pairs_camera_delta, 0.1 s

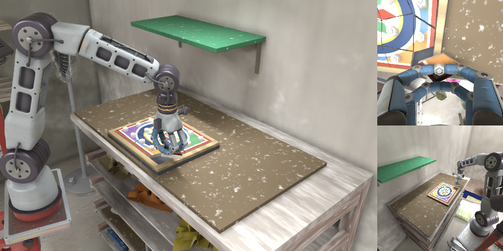R -66 86 1166, -1 89 47, 75 32 -59, 14, tips 18 -16 131, 18 14 131, -18 5 129, -18 -5 129. Base. Camera 712, 0 -88 -47

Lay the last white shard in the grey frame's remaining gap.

position x=-11 y=-2 z=+9 rotation rx=+0.0 ry=-18.7 rz=-9.6 grip=-14 thumb thumb_x=+0 thumb_y=+11 thumb_z=-6 index index_x=+0 index_y=-16 index_z=-10 middle middle_x=+0 middle_y=-13 middle_z=-8 ring ring_x=+0 ring_y=+13 ring_z=-9 | base forward=+0 left=+0 turn_left=+0.0
